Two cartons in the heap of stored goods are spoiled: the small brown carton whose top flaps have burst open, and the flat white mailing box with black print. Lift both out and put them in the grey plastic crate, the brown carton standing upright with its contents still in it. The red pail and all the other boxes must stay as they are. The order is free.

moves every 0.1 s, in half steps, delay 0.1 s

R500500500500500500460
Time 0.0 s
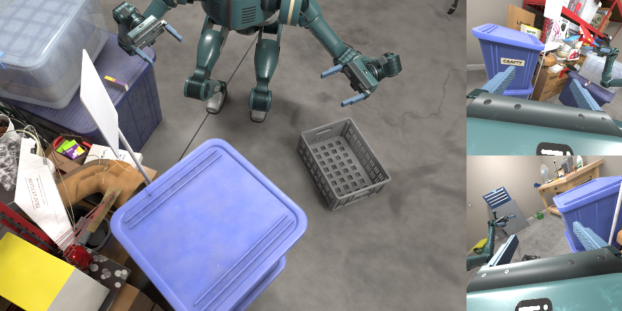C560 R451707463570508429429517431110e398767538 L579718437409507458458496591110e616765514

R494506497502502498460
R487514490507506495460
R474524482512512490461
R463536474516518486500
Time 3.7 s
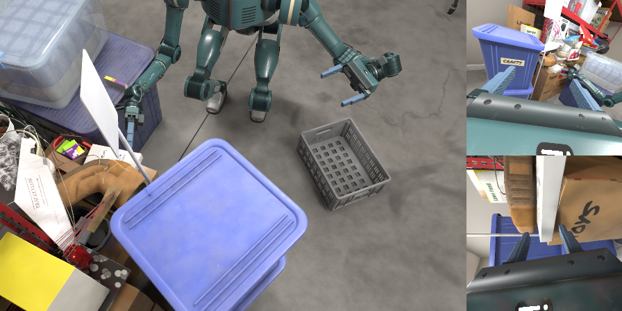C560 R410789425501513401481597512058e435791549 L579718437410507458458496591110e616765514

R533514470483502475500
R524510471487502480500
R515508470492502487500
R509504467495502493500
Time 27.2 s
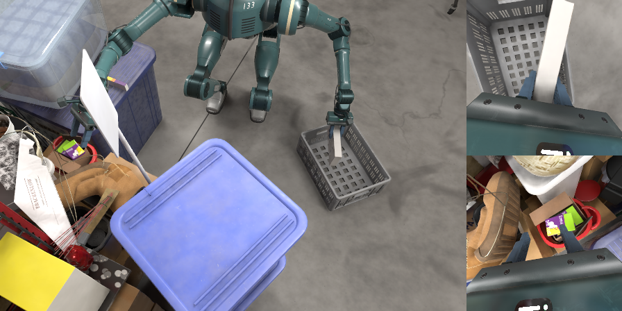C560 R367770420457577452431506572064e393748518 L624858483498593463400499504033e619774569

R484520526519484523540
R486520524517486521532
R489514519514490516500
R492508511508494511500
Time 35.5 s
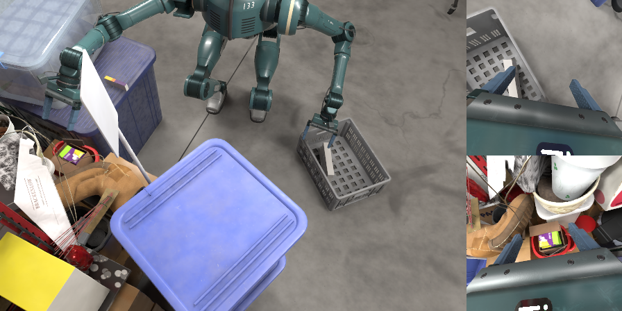C560 R359747422467567433410500544092e384739527 L597852471477588458407493536109e623773561

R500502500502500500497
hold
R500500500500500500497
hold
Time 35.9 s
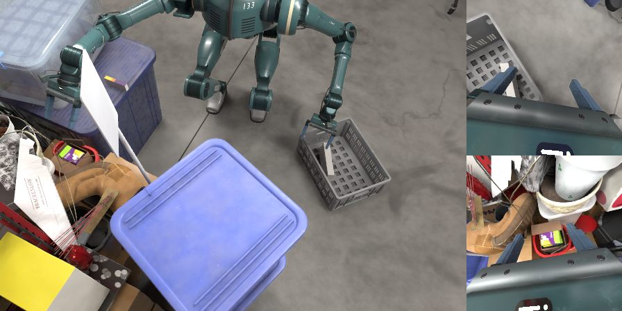C560 R360747422468568434410500543086e384739527 L596851470475587458408492538109e623772560

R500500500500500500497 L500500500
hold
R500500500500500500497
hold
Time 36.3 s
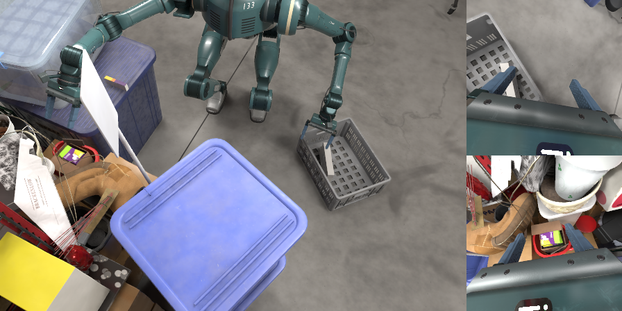C560 R360747422468567434410500543080e384739527 L596851470475587458408492538109e623772560

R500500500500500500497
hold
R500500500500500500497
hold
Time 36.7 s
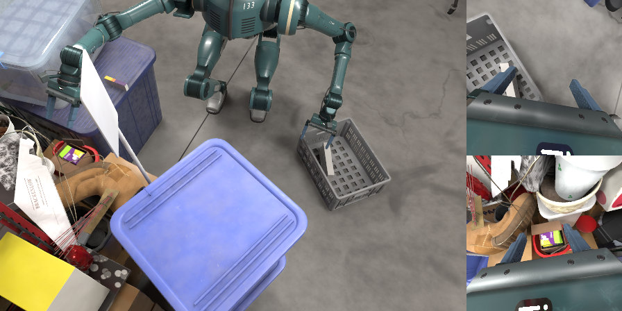C560 R360747422468567434410500543074e384739527 L596851470475587458408492538109e623772560

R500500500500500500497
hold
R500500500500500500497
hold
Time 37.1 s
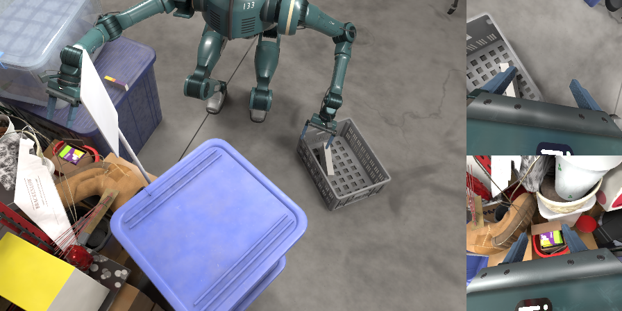C560 R360747422468567434410500543068e384739527 L596851470475587458408492538109e623772560

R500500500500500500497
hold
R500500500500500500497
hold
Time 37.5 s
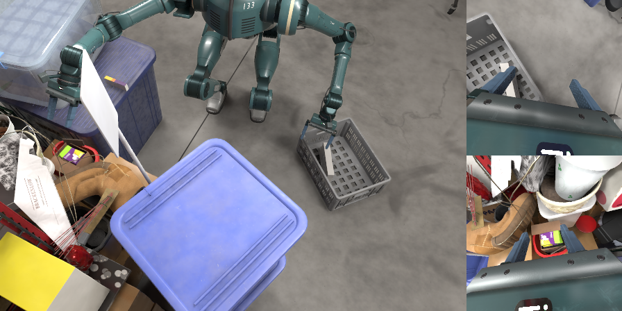C560 R360747422468567434410500543059e384739527 L596851470475587458408492538109e623772560

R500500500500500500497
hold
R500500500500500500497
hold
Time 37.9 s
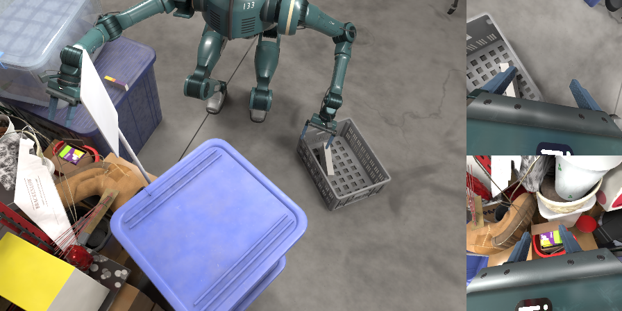C560 R360747422468567434410500543056e384739527 L596851470475587458408492538109e623772560

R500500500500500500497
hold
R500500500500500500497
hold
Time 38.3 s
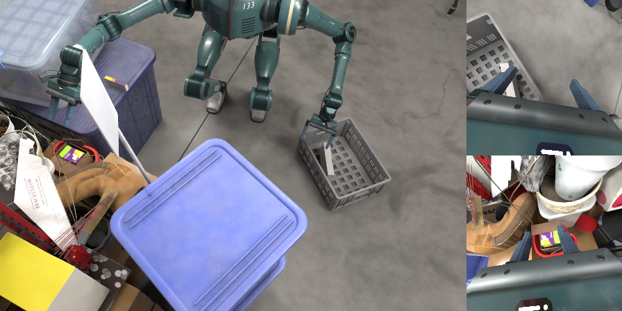C560 R360747422468567434410500543047e384739527 L596851470475587458408492538109e623772560

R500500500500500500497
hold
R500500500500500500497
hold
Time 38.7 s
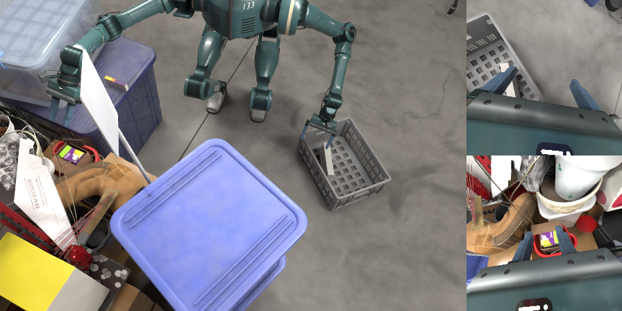C560 R360747422468567434410500543044e384739527 L596851470475587458408492538109e623772560

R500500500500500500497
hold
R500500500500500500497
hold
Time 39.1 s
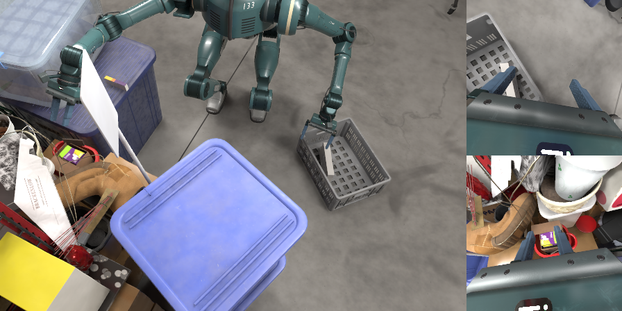C560 R360747422468567434410500543038e384739527 L596851470475587458408492538109e623772560

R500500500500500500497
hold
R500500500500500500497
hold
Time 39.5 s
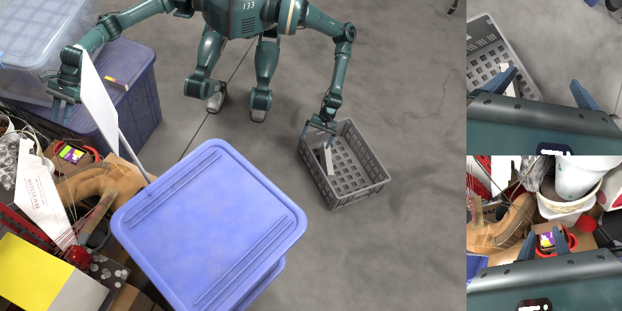C560 R360747422468567434410500543032e384739527 L596851470475587458408492538109e623772560

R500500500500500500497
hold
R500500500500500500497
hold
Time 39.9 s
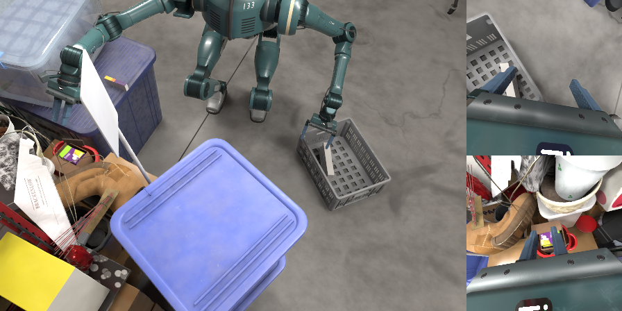C560 R360747422468567434410500543026e384739527 L596851470475587458408492538109e623772560

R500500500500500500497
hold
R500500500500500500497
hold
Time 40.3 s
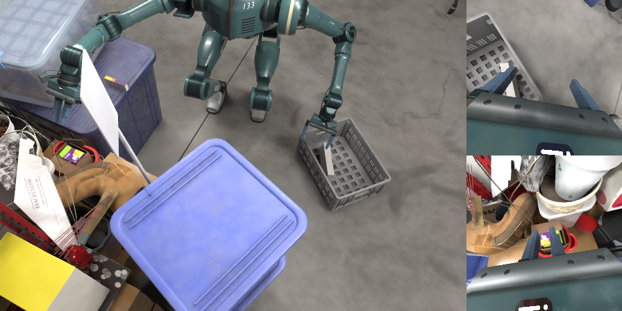C560 R360747422468567434410500543020e384739527 L596851470475587458408492538109e623772560

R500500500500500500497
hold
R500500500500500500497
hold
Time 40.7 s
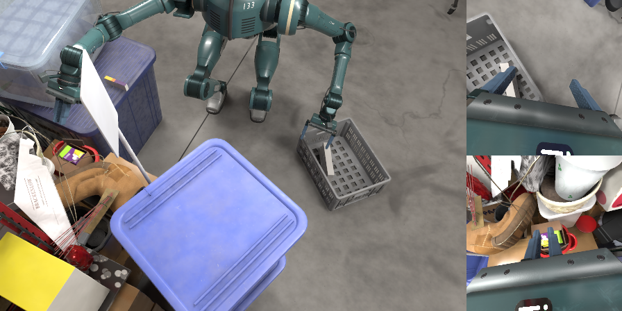C560 R360747422468567434410500543014e384739527 L596851470475587458408492538109e623772560

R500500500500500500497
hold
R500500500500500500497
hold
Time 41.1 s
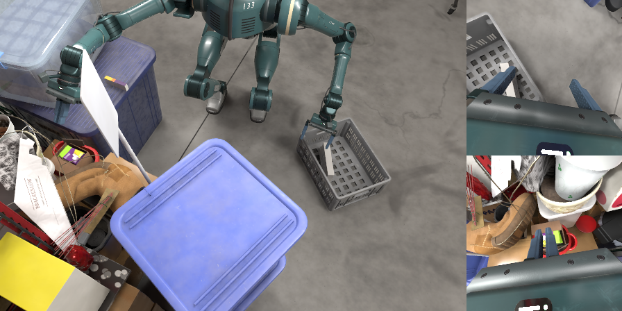C560 R360747422468567434410500543007e384739527 L596851470475587458408492538109e623772560

R500500500500500500540
R500510502500500500540
R501524504502502498540
R501542506504504499540
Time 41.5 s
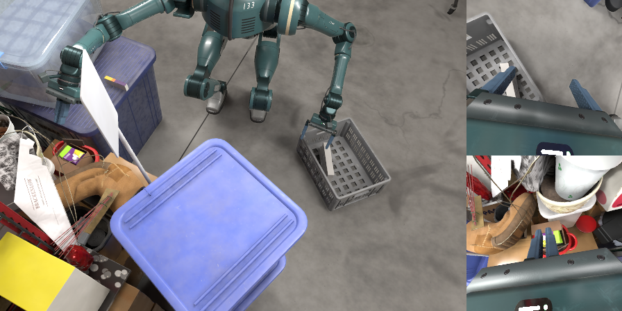C560 R360747422468567433410500543012e384739528 L596851470475587458408492538109e623772560

R503556508505504497540
R504564511505504497540
R504566511507504497540
R503566510507504497540
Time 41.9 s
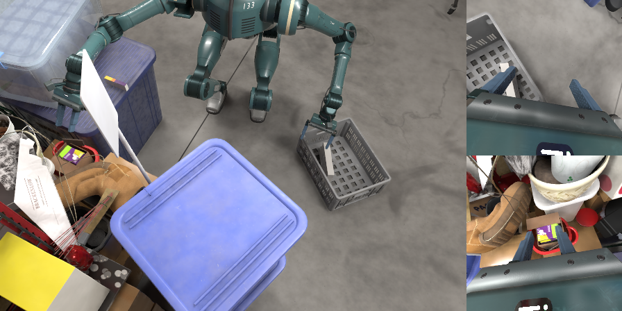C560 R360759424467570437411500546048e384743530 L596851470475587458408492538109e623772560

R503564510505504497540
R503554510505502497540
R501538506504502499535
R501522504
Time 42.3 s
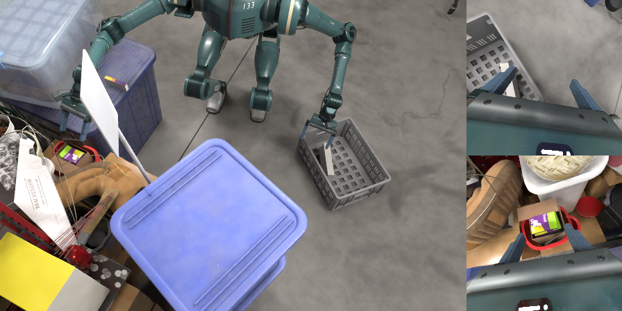C560 R361772426468574441412500548084e383748532 L596851470475587458408492538109e623772560

hold
R500500500
hold
hold
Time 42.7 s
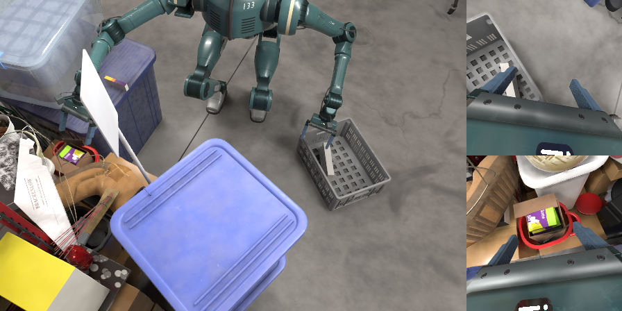C560 R361775427467574441413500549110e384749533 L596851470475587458408492538109e623772560

hold
R494512489498498500500
R487524480
R486534474496496501500
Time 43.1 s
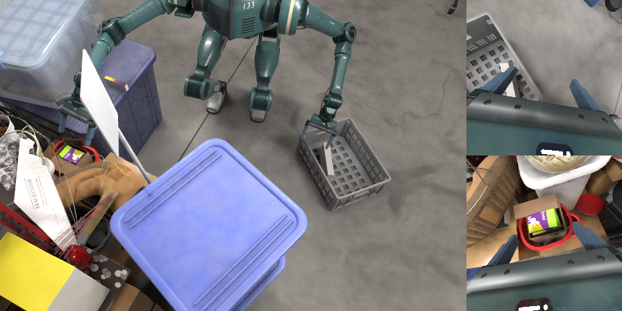C560 R360777425468574441412500548110e384749532 L596851470475587458408492538109e623772560

R486532472495496503500
R487528478
R490520482
R492518483
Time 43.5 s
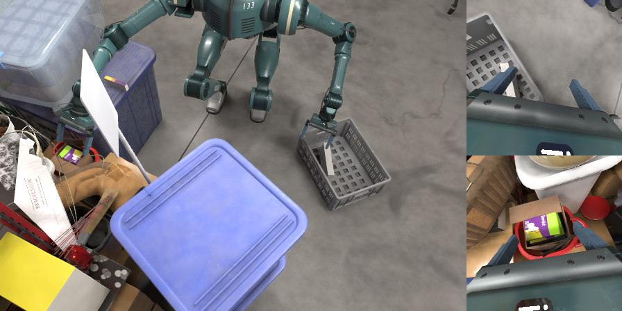C560 R357783420468572439411500546110e387751528 L596851470475587458408492538109e623772560

R492520483
R490518484
R492520485
R492520483
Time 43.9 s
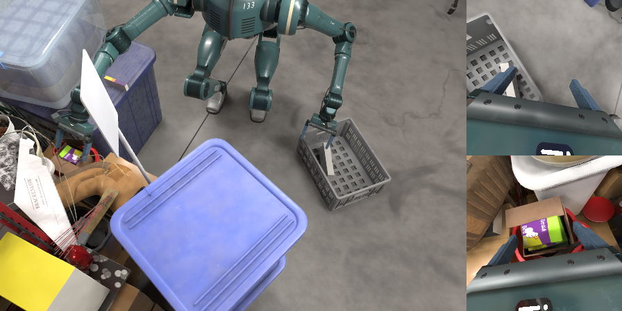C560 R355787416468572439411500546110e390751523 L596851470475587458408492538109e623772560

R493522481
R490522482
R490520484
R495512491
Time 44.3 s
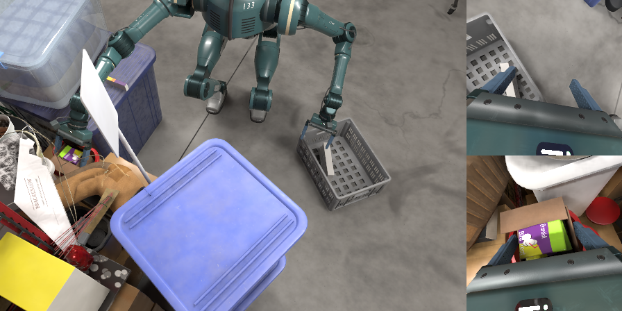C560 R353792412468572439411500546110e394751518 L596851470475587458408492538109e623772560

hold
hold
R500500500498500500496
hold
hold
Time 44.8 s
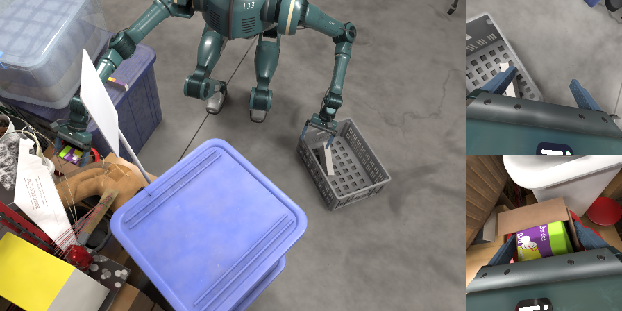C560 R353793412468572438411500546106e396751516 L596851470475587458408492538109e623772560

R500500498500500500496
hold
R500500500500500500496
hold
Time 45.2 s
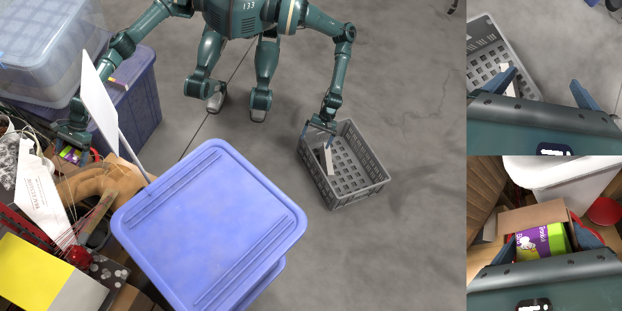C560 R353793412468572438411500546102e396751516 L596851470475587458408492538109e623772560

R502500500500500500496
hold
R500500500500500500496
hold
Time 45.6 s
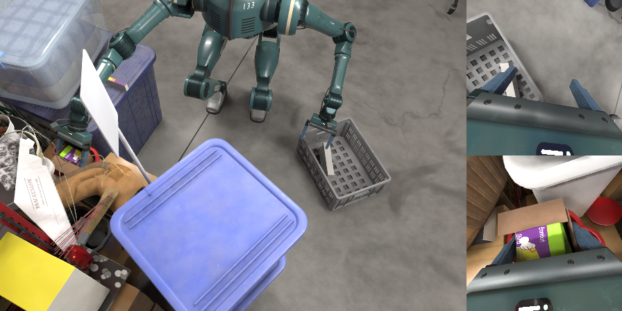C560 R353793412468572438411500546099e396751516 L596851470475587458408492538109e623772560

R500500500500500500506
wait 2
R498494500
R498490502
R495488505
R493488507
R493492509
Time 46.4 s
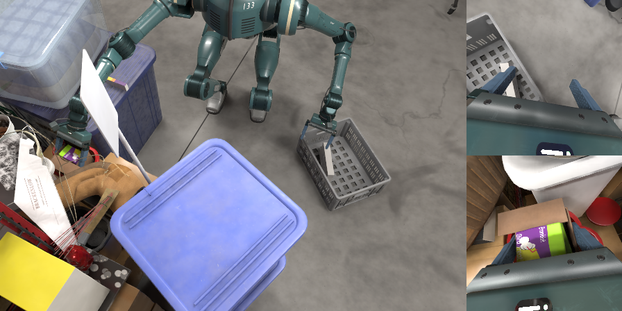C560 R352792412468572438411500546098e395751517 L596851470475587458408492538109e623772560

R494492511
R492492511
R492494511
R494494511
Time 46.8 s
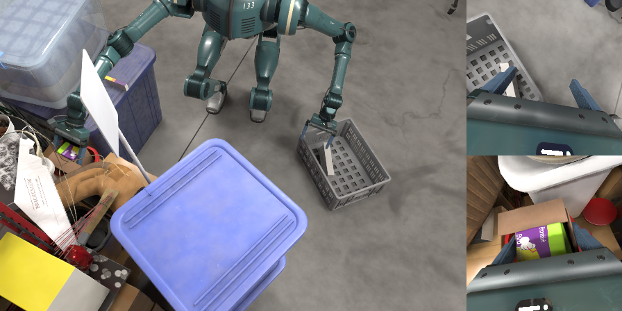C560 R351791414468572438411500546098e393751519 L596851470475587458408492538109e623772560

R492494511
hold
hold
R500496500
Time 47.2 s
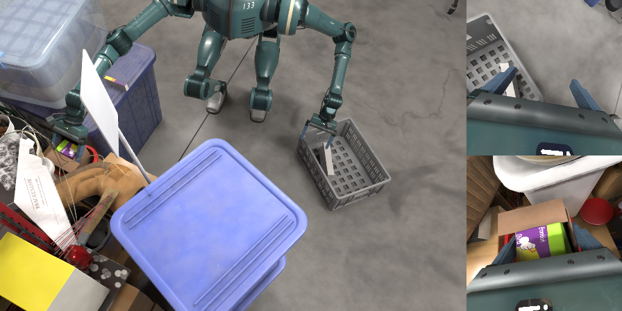C560 R349791416468572438411500546098e392751521 L596851470475587458408492538109e623772560

hold
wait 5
R500496500 L487490494500506502500
R500492500 L471478488497512504500
R502482500 L453462479495518505500
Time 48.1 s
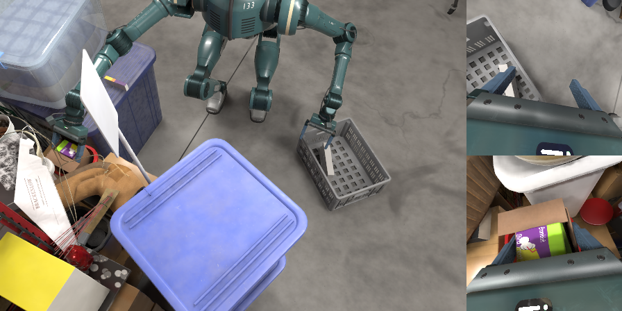C560 R349791416468572438411500546098e392751521 L594849469473587459409491541109e624772560

R504470503498500502500 L440452471495524505500
R503460505496500501500 L430444467493528507500
R505454507495500503500 L424440467493528509500
R507442509493500505500 L424438467493530509500
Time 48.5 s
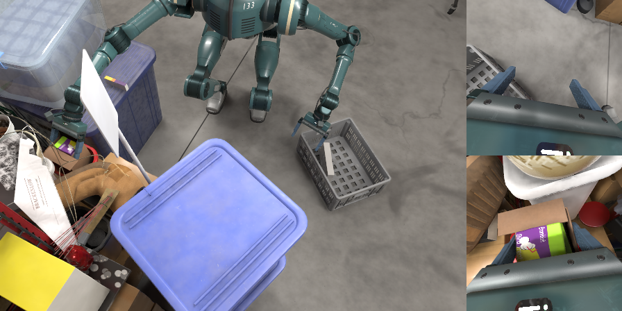C560 R350784417467570437411500546098e390750523 L580838463462584461419490557109e626771553

R506434511491500505500 L426436467493530507500
R508428513489500504500 L427434471493530507500
R508426513489500504500 L431432474493532509500
R508424515491500505500 L432426478493532509500
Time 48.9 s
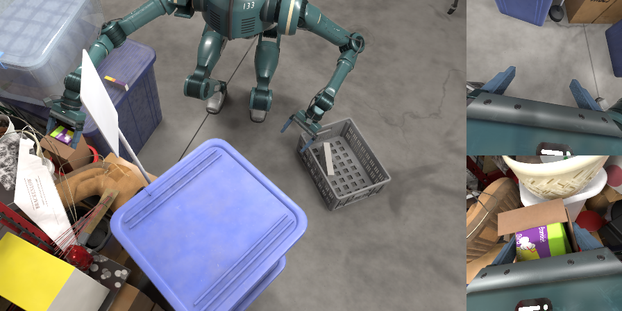C560 R352770419465565433411500546098e386748528 L564824456449579467435490575109e628770541

R508422515491500505500 L434424480493532509500
R508418513 L436420483493532509500
R511420510498498502500 L440418485493532509500
R531432507500490500500 L443416490493532509500
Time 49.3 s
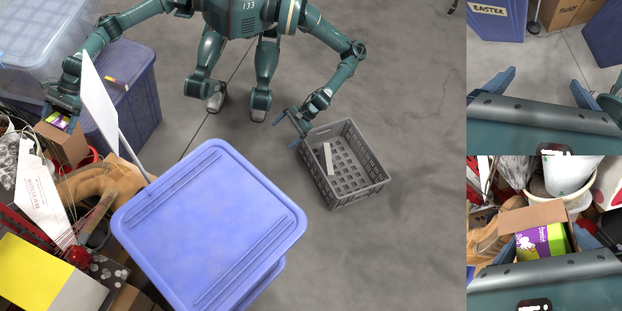C560 R354754422463561430411500546098e383744532 L549807452437574477456491589109e627769529

R558450504500482500500 L445414492493530509500
R585472498502474500500 L448414494493530507500
R604488495504468501500 L450414495491532507500
R612498494504466501500 L452416495491530509500
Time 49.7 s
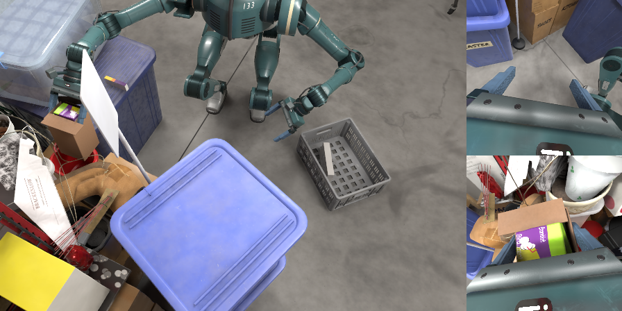C560 R368745422475563426405499532098e382741532 L538788451429570489480495598109e623769515

R614498494504466501500 L456424496493526509500
R614498494504466501500 L466442497495520505500
R614500494504464501500 L478462497497514504500
R611502498504464501500 L490482499
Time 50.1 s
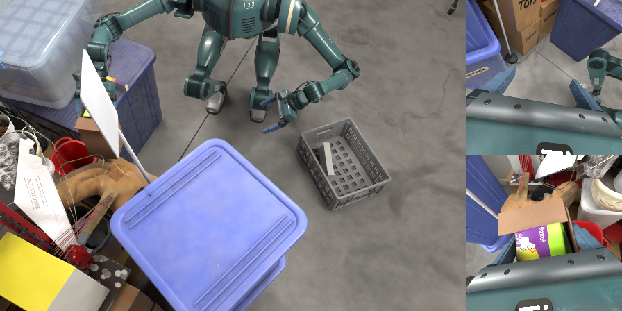C560 R393745421494565424400498506098e383742530 L529773450425566499498499600109e616769503

R611502502504464501500
R610504506504464501500 L500500502
R606508507502464500500
R602512511502464500500 L500500500
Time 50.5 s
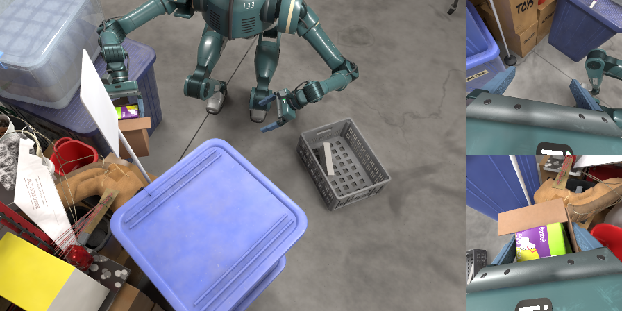C560 R418747422515568428402499479098e387743525 L528772450424566500500500600109e614769501

R601512515502462500500
R599514516502462500500
R594516518502464500500
R592518522502464500500
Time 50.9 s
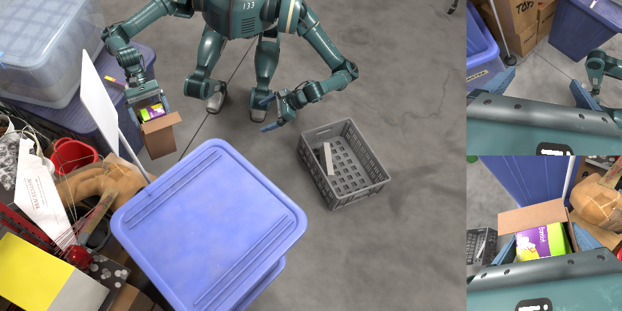C560 R440750425534569436412499452098e390746520 L528772450424566500499500600109e614769501

R592520524502464500500
R589522525502464502500
R587522527500464502500
R585522527500464500500
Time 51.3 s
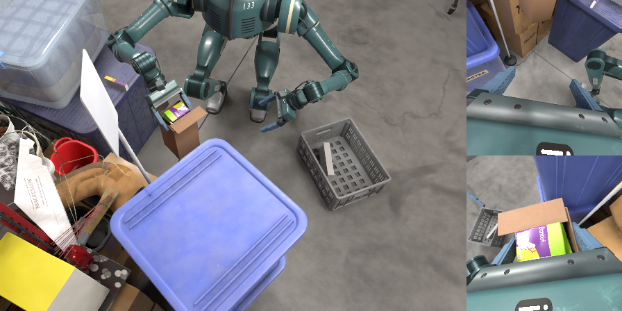C560 R460755430550570449429499430098e395749516 L528772450424566500499500600109e614769501

R585524529502464500500
R584526531502464502500
R582526532500464502500
R582526532500464500500
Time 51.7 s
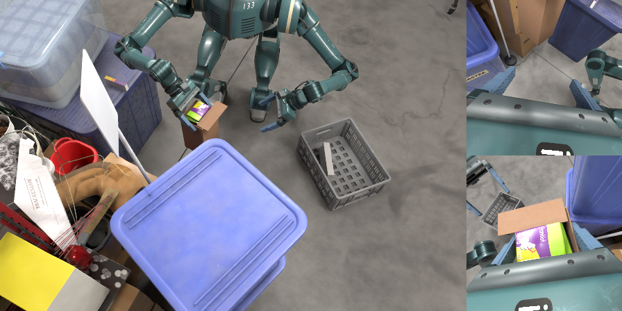C560 R479761437561571465451499413098e402752511 L528772450424566500499500600109e614769501

R581526530500464500500
R581526530500464502500
R580526532500464502500
R576524531502466500500
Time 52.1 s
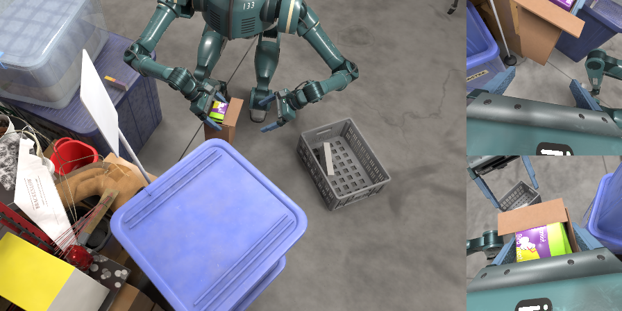C560 R497768444568572483477499403098e411755505 L528772450424566500499500600109e614769501

R569522528502468500500
R551516522500476500500
R534510515500484500500
R515504506
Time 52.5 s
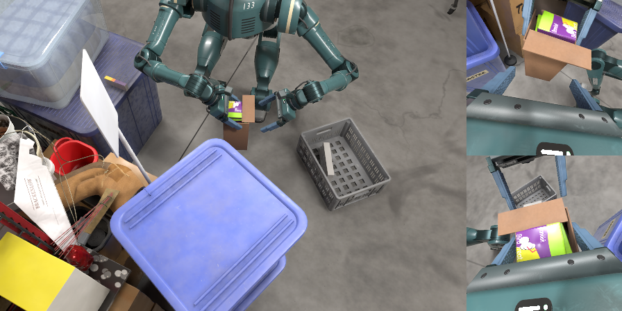C560 R511773449570572499498500400098e422757501 L528772450424566500499500600109e614769501

hold
hold
L486506502498502500500
L471512502
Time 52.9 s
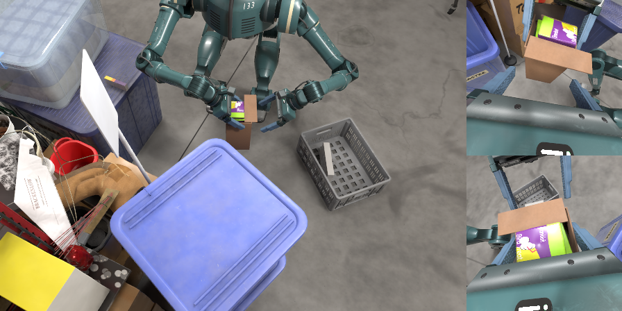C560 R512773450570572500500500400098e423757500 L528772450425566500499500600109e614769501

R500498500 L465514501496500501500
L467516501
L471520502
L474522500
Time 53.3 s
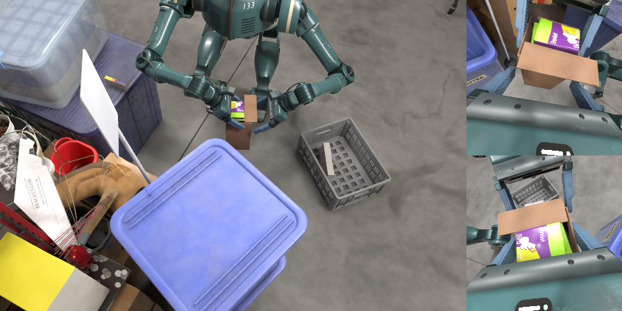C560 R512773450570572500500500400098e423757500 L520777450424565499500502600109e610773499

L476522498
L476522500
L478518501
L482516501
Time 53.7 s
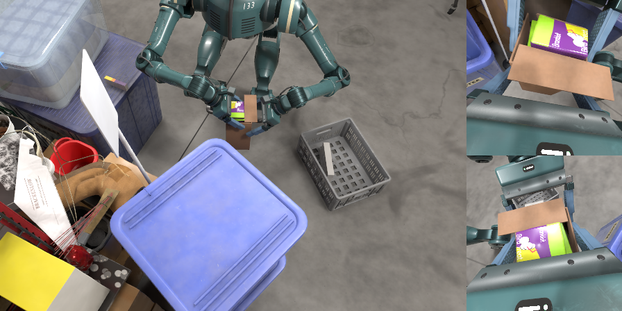C560 R512773450570572500500500400098e423757500 L515781450424565499500502600109e607775499

L488510500
hold
hold
L500498500500502500496
